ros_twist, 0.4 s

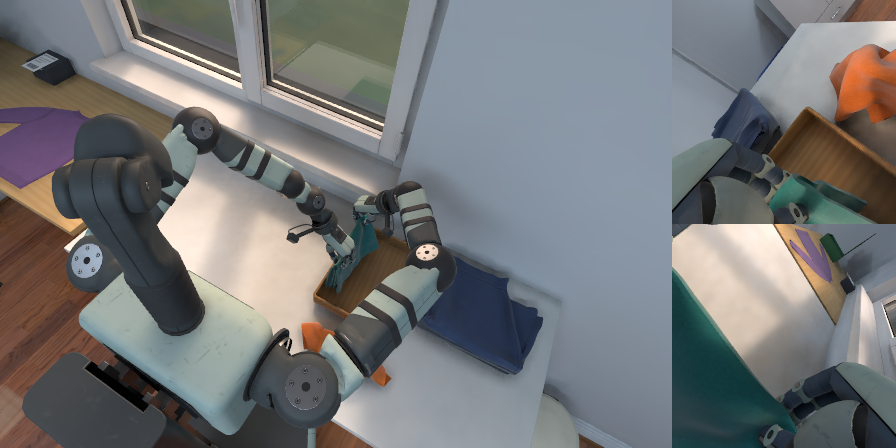R 596 -78 148, 10 -1 -99, 1 100 0, 3, tips 16 36 102, 19 52 106, 5 51 106, -10 45 103. L 441 -80 147, 0 1 -100, 0 100 1, 4, tips 14 -36 102, 18 -53 105, 3 -52 105, -10 -49 103. Base. Camera -56 -287 1028, 55 25 -80, 49 -87 7

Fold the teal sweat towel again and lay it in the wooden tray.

right_twist: {linear: {x: 0.001, y: -0.001, z: 0.000}, angular: {x: 0.00, y: 0.00, z: 0.00}}
right_gripper: {position: 0.000}
right_thumb: {thumb_x: 0.000, thumb_y: 0.000, thumb_z: 0.000}
right_index: {index_x: 0.000, index_y: 0.000, index_z: 0.000}
right_middle: {middle_x: 0.000, middle_y: 0.000, middle_z: 0.000}
right_ring: {ring_x: 0.000, ring_y: 0.000, ring_z: 0.000}
left_twist: {linear: {x: 0.000, y: 0.000, z: 0.000}, angular: {x: 0.00, y: 0.00, z: 0.00}}
left_gripper: {position: 0.000}
left_thumb: {thumb_x: 0.000, thumb_y: 0.000, thumb_z: 0.000}
left_index: {index_x: 0.000, index_y: 0.000, index_z: 0.000}
left_middle: {middle_x: 0.000, middle_y: 0.000, middle_z: 0.000}
left_ring: {ring_x: 0.000, ring_y: 0.000, ring_z: 0.000}
cmd_vel: {linear: {x: 0.000, y: 0.000}, angular: {z: 0.000}}
